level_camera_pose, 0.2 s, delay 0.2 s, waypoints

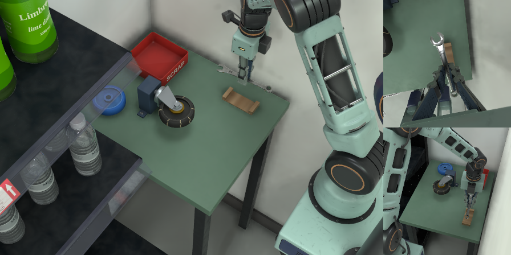R 170 1162 966, 0 100 0, 51 0 86, 11. Camera 1287, 2 83 56, 100 -2 0
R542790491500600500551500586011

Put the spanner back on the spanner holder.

R544807491500600500540500592000
